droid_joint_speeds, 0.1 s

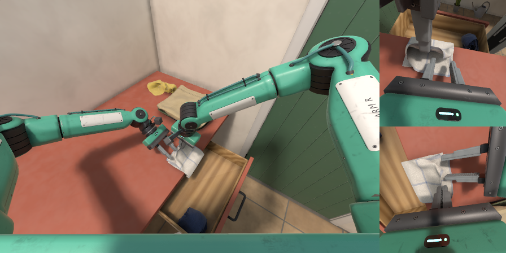R joints 101 13 -121 105 86 -50 -53, 518 33 890, 11 17 -98, 55 81 21, 2. L joints 74 40 -101 93 133 -60 -94, 499 82 864, -43 -66 -61, -83 55 0, 34. Torso joints 656. Base. Head 0 48. Camera 135 1 1445, 67 0 -75, 0 -100 0

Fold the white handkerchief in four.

[0.00, 0.00, 0.00, 0.00, 0.00, 0.00, 0.00, 1.00, -0.05, -0.08, 0.00, 0.04, -0.07, 0.11, 0.08, 0.69, 0.000, 0.000, 0.000, 0.00, 0.00, 0.00]
